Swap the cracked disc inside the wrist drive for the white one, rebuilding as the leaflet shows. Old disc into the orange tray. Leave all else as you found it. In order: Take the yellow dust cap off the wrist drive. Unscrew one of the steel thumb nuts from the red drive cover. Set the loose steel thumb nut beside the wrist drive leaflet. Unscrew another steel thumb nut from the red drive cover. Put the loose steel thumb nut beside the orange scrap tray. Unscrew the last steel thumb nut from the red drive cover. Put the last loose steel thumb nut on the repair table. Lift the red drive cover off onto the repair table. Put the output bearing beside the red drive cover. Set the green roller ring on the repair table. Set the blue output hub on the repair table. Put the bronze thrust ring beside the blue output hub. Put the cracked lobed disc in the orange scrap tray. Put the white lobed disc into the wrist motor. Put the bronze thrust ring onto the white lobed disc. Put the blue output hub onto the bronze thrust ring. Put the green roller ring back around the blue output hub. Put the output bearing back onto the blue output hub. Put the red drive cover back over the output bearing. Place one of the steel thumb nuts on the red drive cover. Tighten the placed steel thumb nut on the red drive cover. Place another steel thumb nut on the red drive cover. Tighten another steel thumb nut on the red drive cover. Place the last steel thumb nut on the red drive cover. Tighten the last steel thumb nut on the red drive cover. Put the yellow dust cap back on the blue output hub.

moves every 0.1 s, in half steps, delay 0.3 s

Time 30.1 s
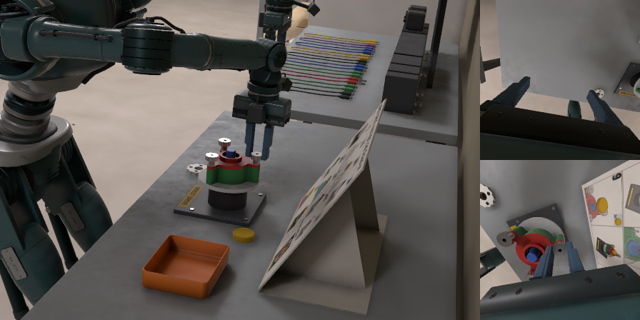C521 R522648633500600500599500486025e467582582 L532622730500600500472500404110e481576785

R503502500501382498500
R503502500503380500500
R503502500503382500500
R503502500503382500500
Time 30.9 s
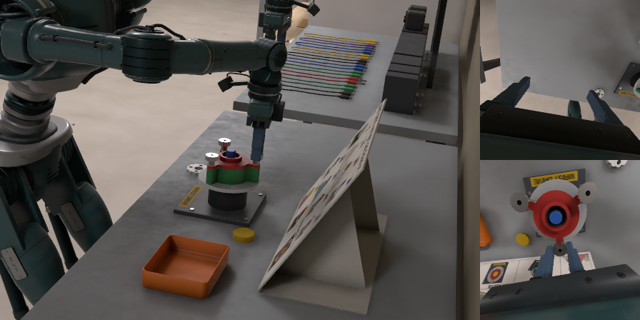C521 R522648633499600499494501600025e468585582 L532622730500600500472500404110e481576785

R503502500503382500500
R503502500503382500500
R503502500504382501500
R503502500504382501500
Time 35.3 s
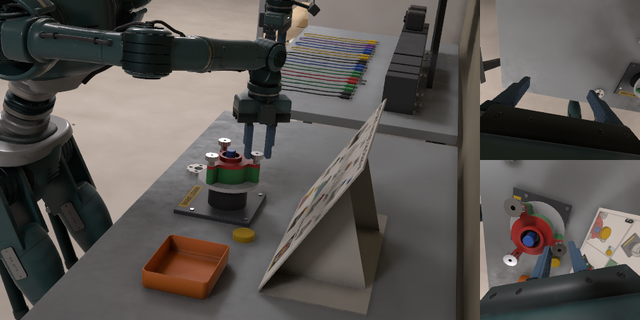C521 R522648633500600500600500503033e467582582 L532622730500600500472500404110e481576785

hold
R503500500500504500500
hold
hold
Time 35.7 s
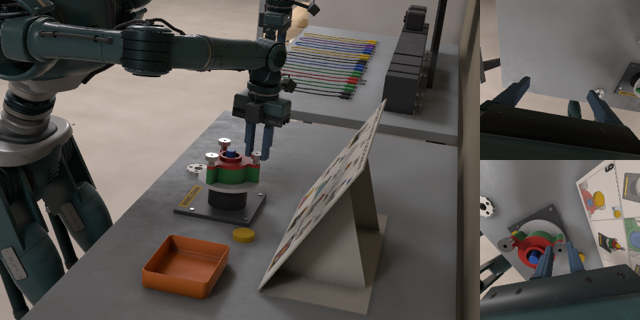C521 R522648633500600500588500453025e467582582 L532622730500600500472500404110e481576785

R503500500501450498500
R503500500501400498500e500498500
R503500500501382498500
R502500501501382498500
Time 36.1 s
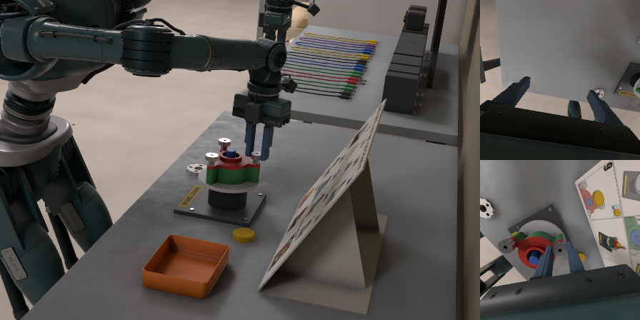C521 R522648633500600500594500465025e467582582 L532622730500600500472500404110e481576785

R502500501503382500500
R502500501503382500500
R502500501501382498500
R503500500501384498500
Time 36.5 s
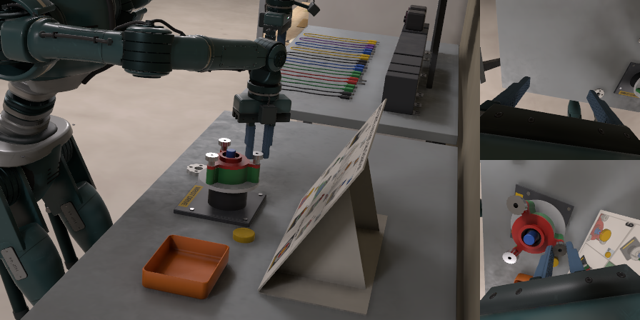C521 R522648633500600500586500550025e468583582 L532622730500600500472500404110e481576785

R502500501503384500500
R501500498503384500500
R501500498503384500500
R501500498503382500500
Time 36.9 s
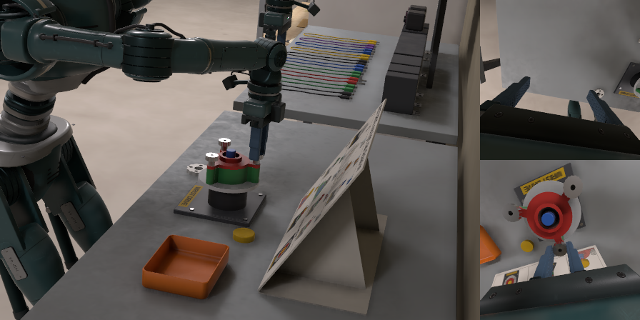C521 R522648633500600499515501599025e468584582 L532622730500600500472500404110e481576785

R501500498503382500500e498500496
R501500498503382500500
R501500498502384501500
R501500498502384501500
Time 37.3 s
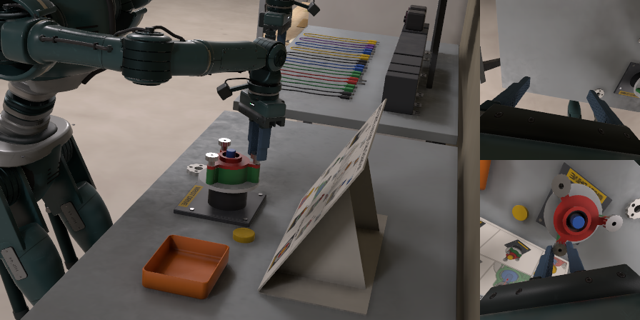C521 R522648633500600499433501574025e467585582 L532622730500600500472500404110e481576785

R501500498502384501500
R501500498502382501500
R501500498502384501500
R501500498502384501500
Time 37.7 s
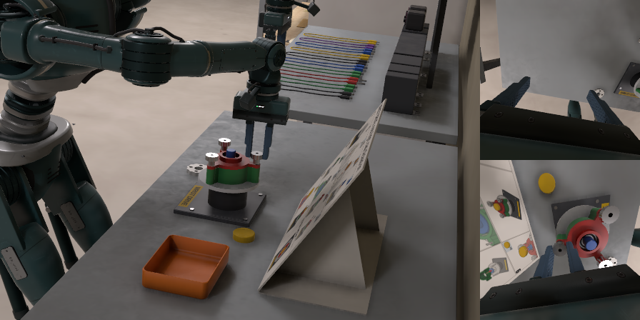C521 R522648634500600500401500484025e467586582 L532622730500600500472500404110e481576785

R501500498502384501500
R503500500500382500500
R503500500501382498500e498494499
R503500500501384498500
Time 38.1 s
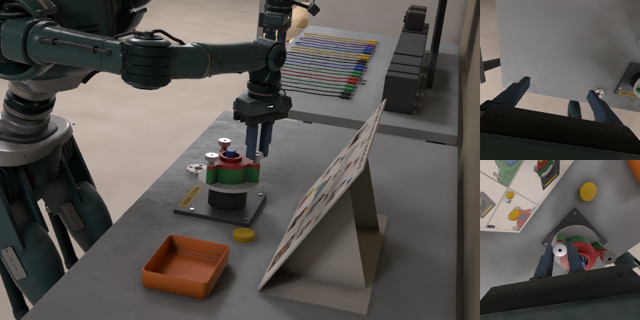C521 R522648633500600500440500420025e467587582 L532622730500600500472500404110e481576785

R503500500503382500500
R503500500503392500515
R503500500503434500508
R500500500500476500500
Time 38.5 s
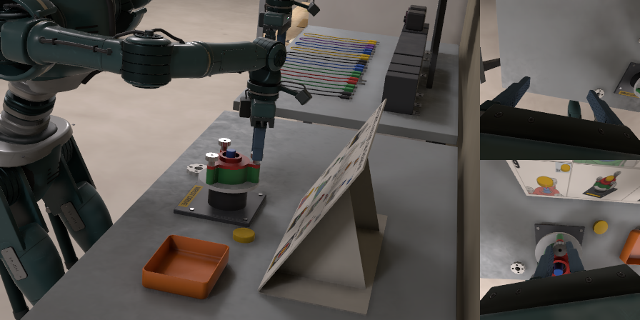C521 R522648633500600500525500403025e467587582 L532622730500600500472500404110e481576785

R500500500500496500500
R500500500500508500500
R500500500500550500500
R500500500500594500500
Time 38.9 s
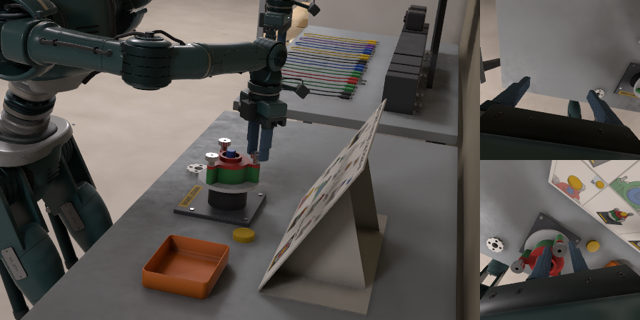C521 R522648633500600500553500415033e467587582 L532622730500600500472500404110e481576785

R500500500500614500500
R498500499499618502500
R498500499499616502500
R500500500498616499500
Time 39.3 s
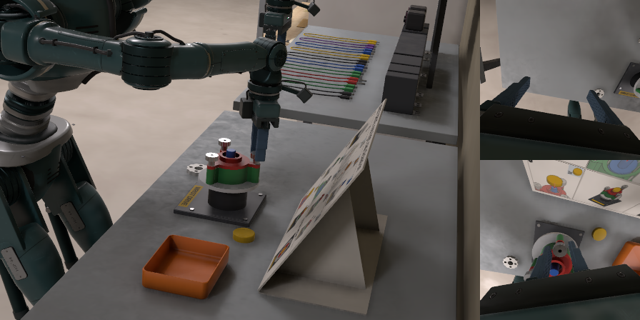C521 R522648633500600500496500400033e467587582 L532622730500600500472500404110e481576785

R500500500498616499500
R500500500500618500500
R500500500500616500500e500492500
R500500500499618502500
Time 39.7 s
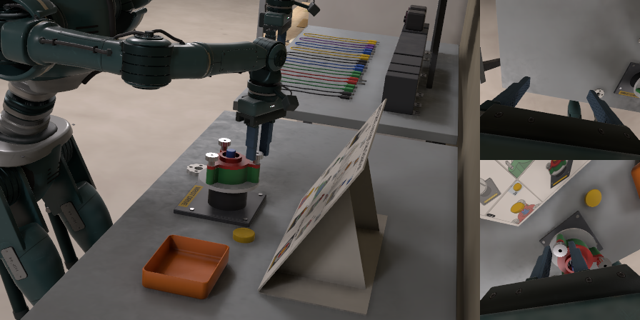C521 R522648633500600500420500439033e467587581 L532622730500600500472500404110e481576785

R500500500499618502500
R500500500500618500500
R502500501498616499500
R500500500498616499500
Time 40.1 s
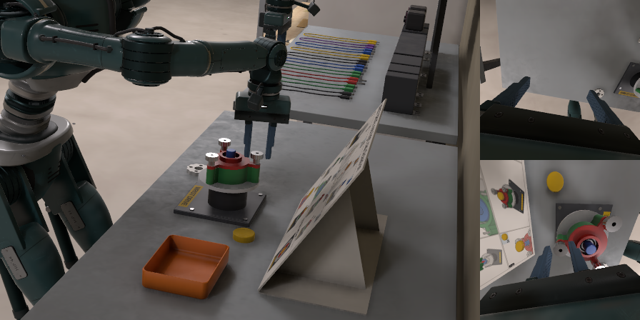C521 R522648633499600500403499524033e467586582 L532622730500600500472500404110e481575785

R500500500500616500500
R500500500500616500500
R500500500499618502500e500490503
R500500500499618502500
